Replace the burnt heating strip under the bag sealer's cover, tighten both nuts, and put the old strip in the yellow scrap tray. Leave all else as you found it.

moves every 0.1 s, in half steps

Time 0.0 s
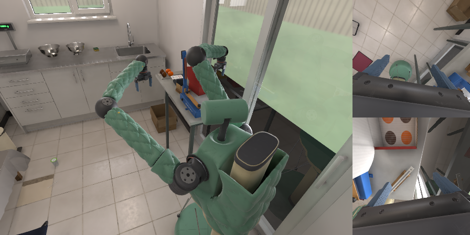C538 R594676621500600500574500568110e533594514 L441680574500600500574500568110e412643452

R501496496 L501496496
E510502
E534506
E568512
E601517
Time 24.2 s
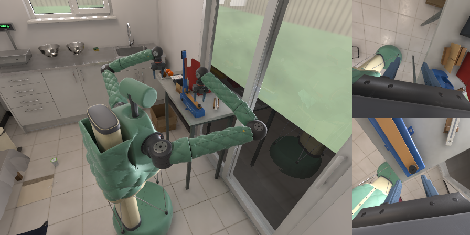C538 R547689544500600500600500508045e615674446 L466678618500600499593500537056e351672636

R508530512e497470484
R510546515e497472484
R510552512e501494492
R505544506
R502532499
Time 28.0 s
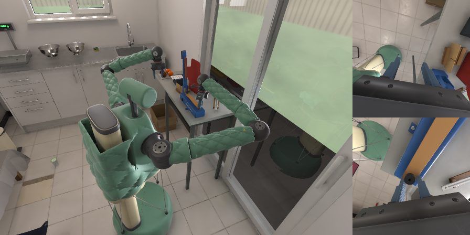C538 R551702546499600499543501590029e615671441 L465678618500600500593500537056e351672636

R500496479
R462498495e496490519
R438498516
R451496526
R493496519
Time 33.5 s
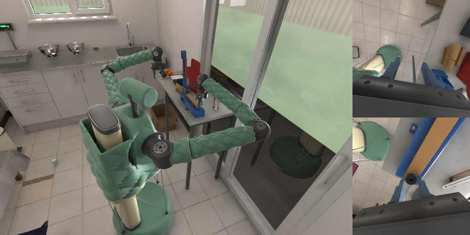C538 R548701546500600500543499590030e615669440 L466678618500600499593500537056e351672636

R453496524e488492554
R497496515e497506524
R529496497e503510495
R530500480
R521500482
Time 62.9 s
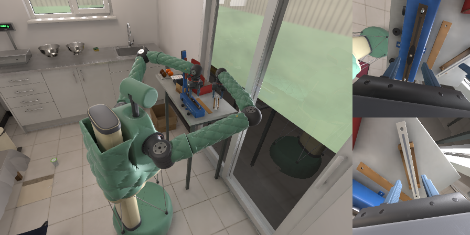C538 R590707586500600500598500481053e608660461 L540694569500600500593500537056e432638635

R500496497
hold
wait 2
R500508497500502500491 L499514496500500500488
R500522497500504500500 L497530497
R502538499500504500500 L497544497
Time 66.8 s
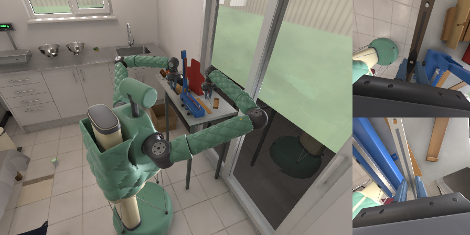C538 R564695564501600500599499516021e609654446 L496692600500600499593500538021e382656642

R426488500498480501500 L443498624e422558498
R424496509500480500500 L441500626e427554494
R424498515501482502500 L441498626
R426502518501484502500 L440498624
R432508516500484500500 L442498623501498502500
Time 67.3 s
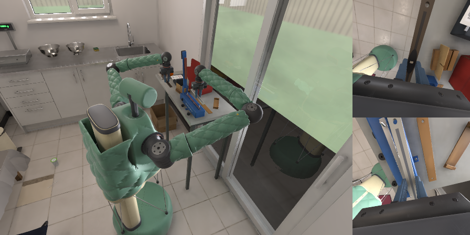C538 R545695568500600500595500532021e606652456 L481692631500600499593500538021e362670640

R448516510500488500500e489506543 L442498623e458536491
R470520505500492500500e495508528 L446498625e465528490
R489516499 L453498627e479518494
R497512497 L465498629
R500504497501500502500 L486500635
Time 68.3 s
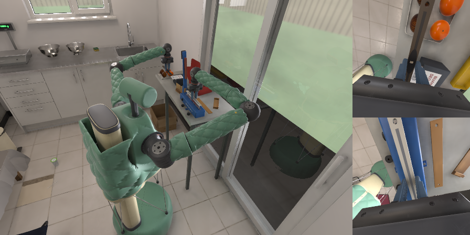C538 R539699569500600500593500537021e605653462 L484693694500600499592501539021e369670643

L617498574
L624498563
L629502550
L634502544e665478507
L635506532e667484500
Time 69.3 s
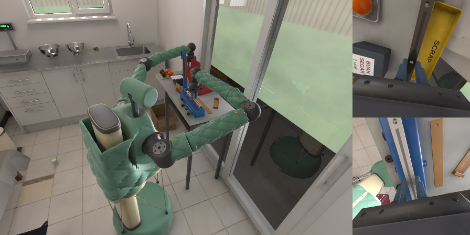C538 R539699569500600500593500537021e605653462 L540697712500600500592500539021e431660645

L520498499
L512496498
L506496498
L505496496
hold
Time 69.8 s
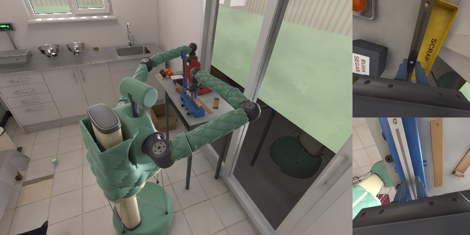C538 R539699569500600500593500537021e605653462 L543697712500600500592500539021e436660644

hold
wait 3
R500500497 L499496496
R500504497
R499506496
R499508496
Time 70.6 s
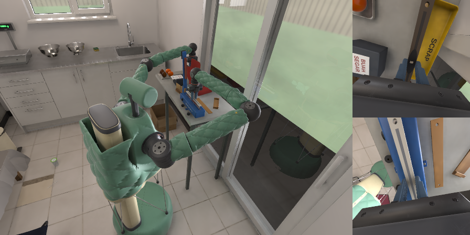C538 R539700569500600500593500537021e605653462 L542697712500600500592500539021e436660644

R499508498
R499508498
R499508498
R499508496
R500508497
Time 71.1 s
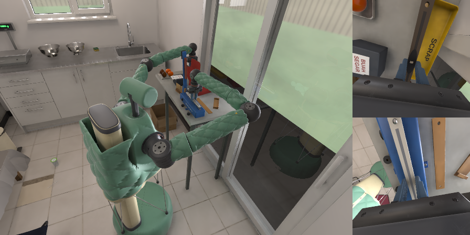C538 R539703569500600500593500537021e606655462 L542697712500600500592500539021e436660644

R500508497
R500508497
R499508496
hold
R499500498
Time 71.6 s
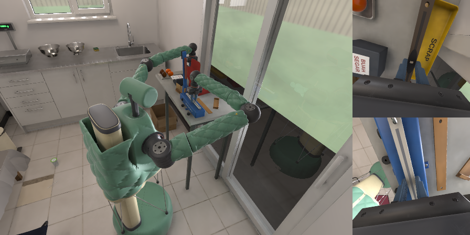C538 R539706569500600500593500537021e606656462 L542697712500600500592500539021e435660644

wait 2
R500500497
R500500497500500500517 L506498500
R500498497 L516500507500502500500
R500496497 L533510514
R500490497 L545526522500504500500
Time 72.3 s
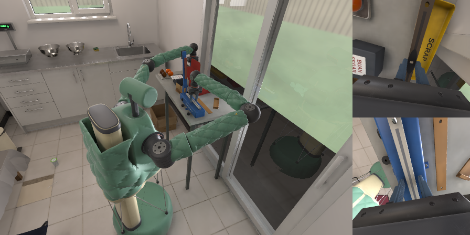C538 R539706569500600500593500537038e606657462 L546698714500600500592500539021e441661643

R500476497 L544546521
R502458499 L527564514
R518450506502500499516e494488502 L510570505
R547460515e499496498 L500566497
R579484528e506514498 L499554496
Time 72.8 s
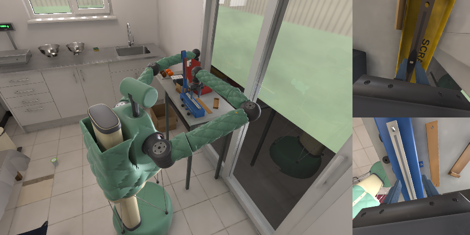C538 R544698571500600500593500537054e605653461 L552714718500600500593500537021e449669643

R601512535e511534504 L500544497
R595540532e512544508 L502530496
R568558521 L499518496
R536556511 L497506497
R514542504
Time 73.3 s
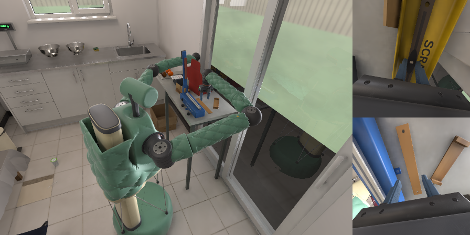C538 R563706578500600500593500537054e608661460 L553722717500600500593500537021e448673644

R503526500
R499514498
R499506498
R500502497
hold
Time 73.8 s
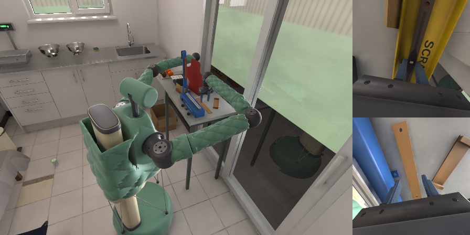C538 R564712579500600500593500537054e609663461 L553722718500600500593500537021e448673644

hold
hold
R502514499500502500496 L497500497501500502515
R502532499 L497498497
R502546499e503526510 L499496496
R500542497 L499490496
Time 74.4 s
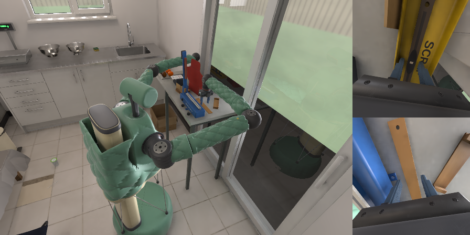C538 R564718579500600500593500536050e609666461 L552722718500600500593500537036e448673644

R499530496 L499474496
R499520496 L499458496
L498442494
L498432494
L499428496
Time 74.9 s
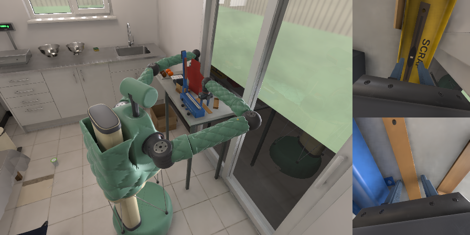C538 R564723579500600500593500536050e610668461 L552712717500600500593500537036e449668642

L499430496e553480476
L499444496
L499456496
L497472497
L497480497
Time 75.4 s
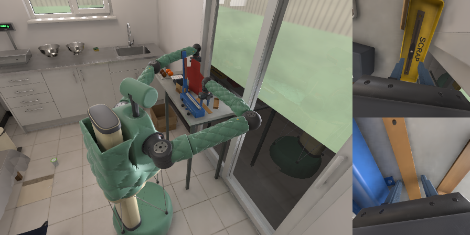C538 R564723579500600500593500536050e610668461 L552700717500600500593500537036e452662640

hold
L499494496
R499498496500500500481
hold
hold
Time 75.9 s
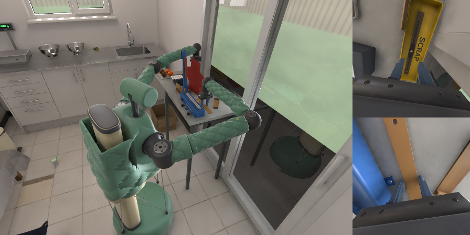C538 R564723579500600500593500536035e610669461 L552699718500600500593500537036e453662639

hold
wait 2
R499484498 L486490493
R499472498 L468482490500500500524
R499458498 L437470488
R497454497 L414464481
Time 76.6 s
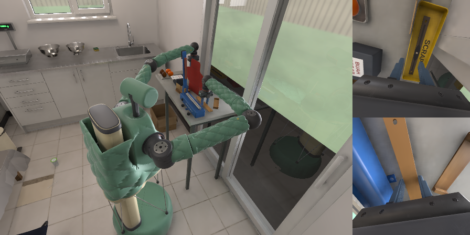C538 R564718579500600500593500536035e609667461 L544696716499600500593500537049e444661642

R499448496 L393462473
R496444495e492480509 L382466463
R484432490e489470509 L379472456
R465422483e487466509 L376478450
R433424470e485466510 L374484447
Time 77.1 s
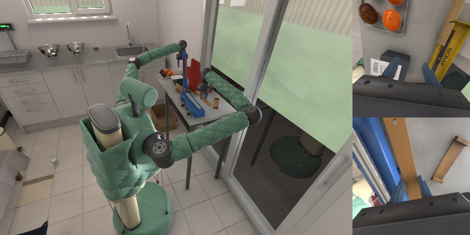C538 R559702577500600500593499536035e607658460 L514689707500600501593500537060e408659646

R411438463e485468513 L377486444
R407460461e486476517 L376486443
R419482466498498501500e490488519 L376488443
R447504477 L378490446
R473518486 L383488445
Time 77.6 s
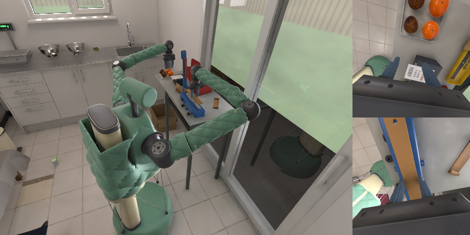C538 R540696570501600500593500537035e604651462 L483687693500600501593500537060e374667644

R491520492 L392488450e412534480
R499512496 L403488454
R499504496 L424490462
L450494475
L469494485
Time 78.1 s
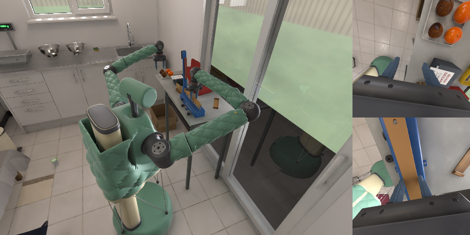C538 R539699569500600500593500537035e605653462 L463685685500600500593500537060e355675639

L484494490
hold
R500496497
hold
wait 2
R499502496
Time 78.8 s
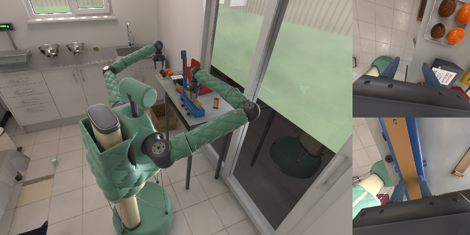C538 R539699569500600500593500537035e605653462 L462685684500600500593500537060e353676638

R500506494503500500500
R502508496
R500506497
R499508498
R499510498
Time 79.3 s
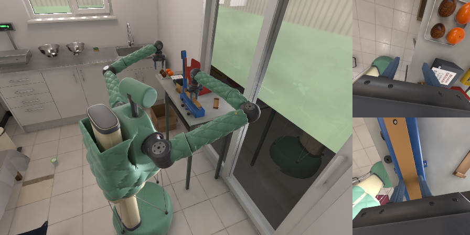C538 R539702569500600501593500537035e606655462 L462685684500600500593500537060e353676638

R499508496
R499508496
R500508497
R500506497
R500502497
hold
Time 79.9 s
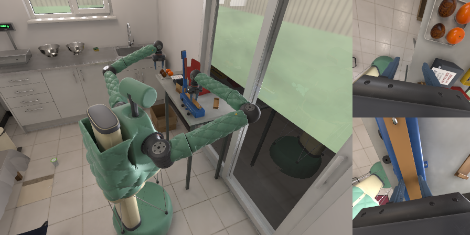C538 R539704569500600501593500537035e606656462 L462685684500600500593500537060e353676638

hold
R500500497500500500517
R500498497
R500496497
R499490498
R497470497e492486509
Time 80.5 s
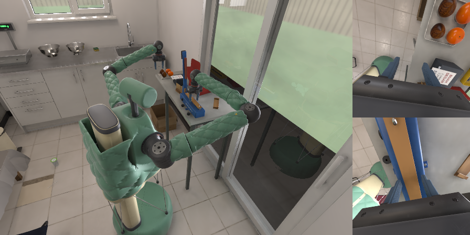C538 R539703569500600500593500537052e606656462 L462685684499600500593501537060e354676638

R496452495500504500497e490478506
R489446499504516502500e488474505
R480454504510532502500
R467470510515554503500
R456490513521572503500
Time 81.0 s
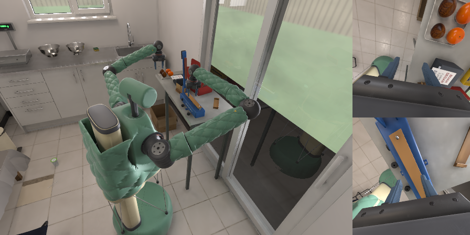C538 R534693571500600508600500509049e604649461 L462685684500600500593500537060e353676638

R450504516524584501500e478460514
R452510517526586496500e470448520
R452514514525584492500e459442532
R453522513522582489500e451442547
R461538510519578489500e447450558
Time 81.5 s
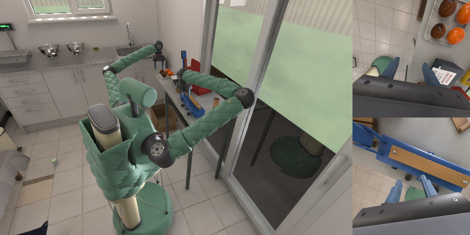C538 R522698576518596523580499439049e595634465 L461685684500600500593500537060e353676638

R468550509515568490500e448464565
R479558502511548491500
R487552500506526495500
R495538497503512497500
R499526496
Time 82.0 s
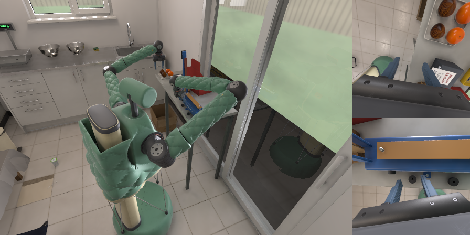C538 R518711577531593522557500418049e587629476 L462685684499600500593501537060e354676638

R499512496 L499496496
R497506497
hold
R499500498
hold
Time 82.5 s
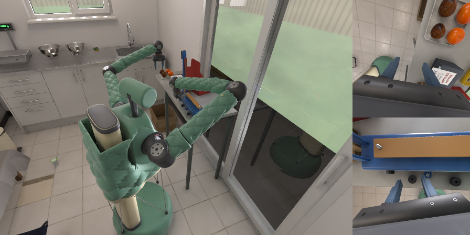C538 R518713577531593522557500418049e587630477 L462685684500600500593500537060e354676638

hold
hold
R502512496500502500494
R503526497
R503534497
R502532499e503520519
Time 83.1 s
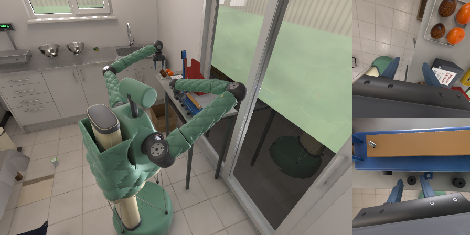C538 R519717577531593521556500417043e588633479 L462685684500600500593500537060e354676638

R500524497e501516517
R499514496e500512513
hold
R500500497
hold
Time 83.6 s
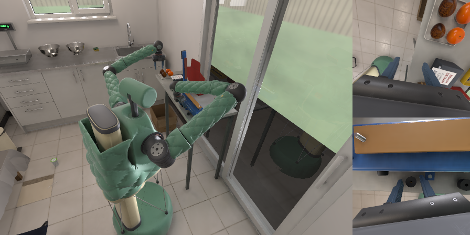C538 R519721577531593521557500417043e588634480 L462685684500600500593500537060e354676638

R499498498500500500476
hold
hold
hold
hold
R500496497500500500493
R500496497500500500504
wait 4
R499484496
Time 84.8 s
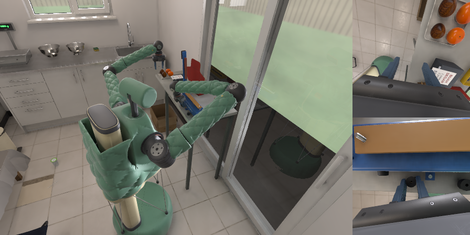C538 R519721577531593521557500418025e588634480 L462685684499600500593500537060e354676638

R499468496
R500450497500498500500
R500438500500494500500
R502418506500482500500e500482479
R508408512500468500500e508488472
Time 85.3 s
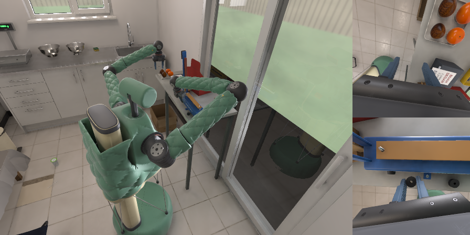C538 R519709578530593523561500421025e587630475 L462685684500600500593500537060e354676638

R511412522501444502500e523510468
R515430530501422502500e539540472
R517454535500406500500e548566480
R517474535502404499500e549580493
R515490537502402499500e547592502
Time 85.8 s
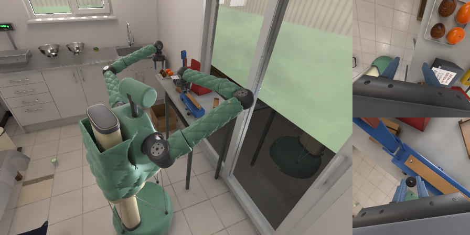C538 R523694585509593536597500476025e596639467 L462685684499600500593501537060e354676638

R514494535502402499500e540594513
R513498531500404500500e532596523
R513496528500404500500e524594532
R514500525503410500500e514586538
R514502522503416500500e503572544
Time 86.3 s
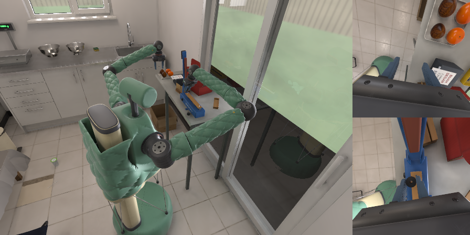C538 R526693594479593531583500556025e604660471 L462685684499600500593500537060e353676638

R511508517502434499500e499562543
R508512509502456499500e497544534
R501514502502478499500e498532523
R500510497e497518515
R499506496
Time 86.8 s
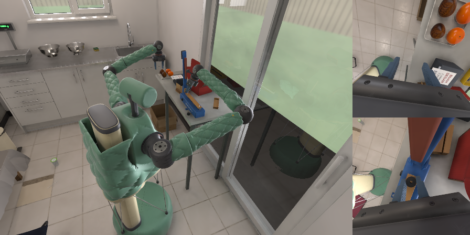C538 R528697597469593522558500582025e605669476 L462685684500600500593500537060e353676638

hold
hold
hold
R499498498
R499500498
R499504498
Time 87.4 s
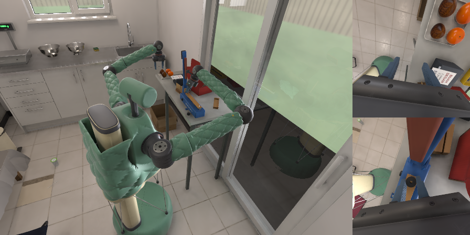C538 R528698597469593522558500582025e605670476 L462685684500600500593500537060e353676638

R497506497
R499508496
R500508497
R500508497
hold
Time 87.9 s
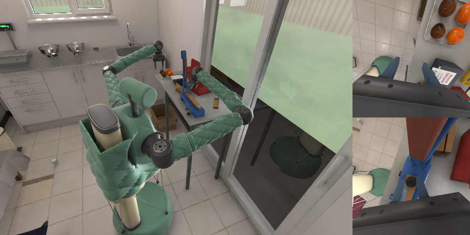C538 R528700597469593522558500582025e605671476 L462685684500600500593500537060e353676638

R500500497498500501500
hold
R500496497500500500500
R500496497500510500500
R502496499500534500500
R502496499500554500510e495466491
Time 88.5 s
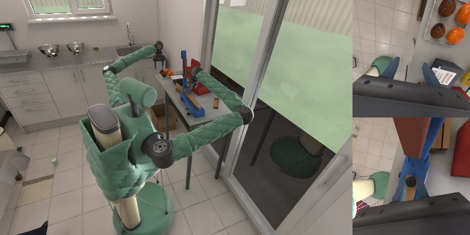C538 R528700597473593526569500572025e605670475 L462685684499600500593500537060e353676638

R502496499500560500503
R502496499500556500500
R500496497500540500500
R500496503500524500500
R503496516500512500500
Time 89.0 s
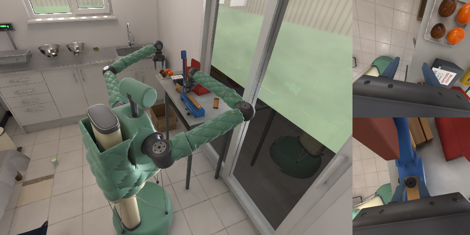C538 R528700598484593534591500542029e604661472 L462685684500600500593500537060e353676638

R497496521500504500500
R485496510e489498525
R487496485e497496505
R506496448e516502466
R521496435
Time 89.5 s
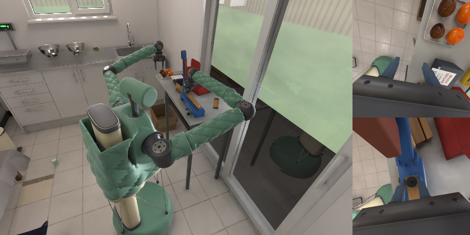C538 R529700595485593534591500541029e604659471 L462686685499600500593501537060e354676638

R524496464
R513496512
R492500556
R474502562e472502569
R475502532
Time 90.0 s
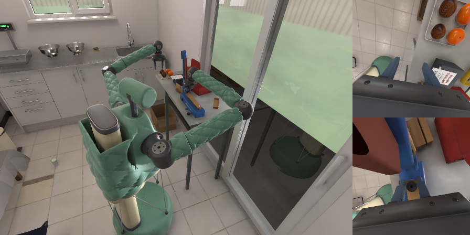C538 R527700602484593533591501542028e602661475 L461686684500600500593500537060e353676638

R487500482
R508496438
R526492431
R526492462
R513494512e496508517
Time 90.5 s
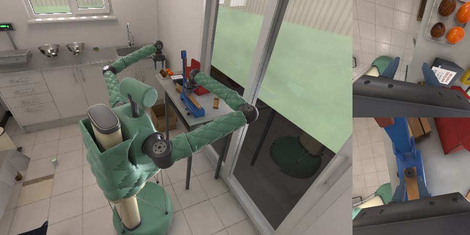C538 R531700593484592535591500542028e606661467 L462684683500600500593500537060e353676638

R491500557e477504559
R474502562e472502569
R475502532
R487500482
R509496437
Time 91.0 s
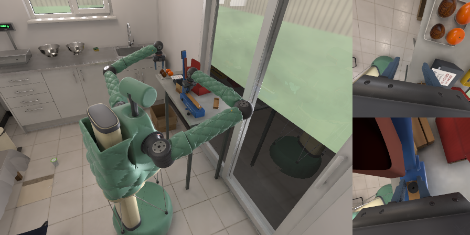C538 R526701601484593534591500542029e602660475 L462686685499600500593501537060e354676638

R525492431
R524492464
R513494512e494506518
R494500558e477504559
R474502562e472504569
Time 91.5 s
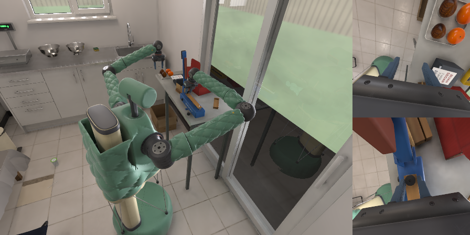C538 R528700599484593534590500543029e604660472 L461685684500600500593500537060e353676638

R475502532e482502541
R487500482
R508494438
R525492431
R526492462
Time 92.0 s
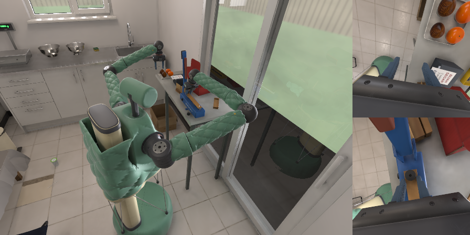C538 R530701592484593535591500542028e605661468 L462685684499600500593501537060e354676638

R513494512
R492500559e478504558
R474502562
R473502533
R487502485
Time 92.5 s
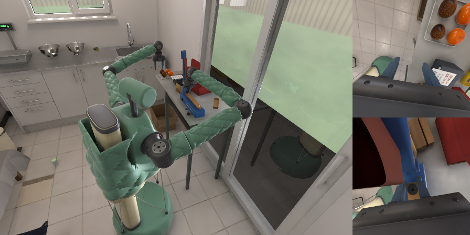C538 R526701602484593533591501542028e602660476 L462686685500600500593501537060e354676638

R509496440
R525492431e522508452
R526492462e512508477
R515494508
R495500544
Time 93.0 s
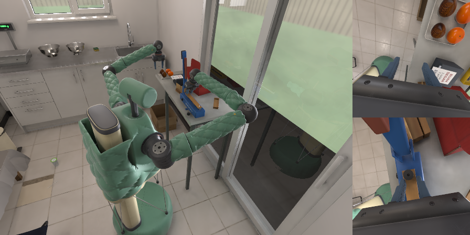C538 R530700594484593534591500542030e605661468 L461685683500600500593500537060e353676638

R480502548
R492502533
hold
R509500498
hold
